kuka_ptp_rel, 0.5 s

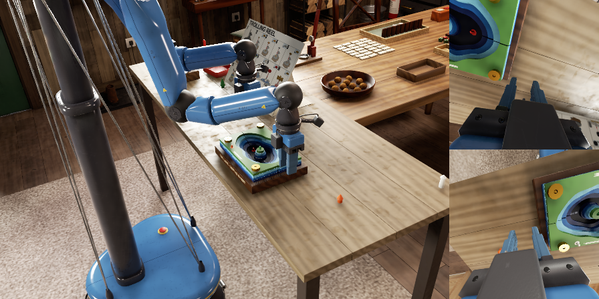R joints 44 7 100 0 -107 138, 360 -489 98, -1 0 -100, 4 100 0, 33. L joints -46 23 79 0 -101 -127, 423 -139 103, 1 0 -100, -12 99 0, 32. Torso joints 777. Base. Camera -193 -1357 830, 32 78 -54, 90 -43 -8

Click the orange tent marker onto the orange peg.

R: PTP_REL {A1 0.52, A2 17.89, A3 -28.88, A4 -0.13, A5 10.93, A6 -3.83}
L: PTP_REL {A1 0.34, A2 -0.54, A3 0.80, A4 0.19, A5 -0.03, A6 -0.26}
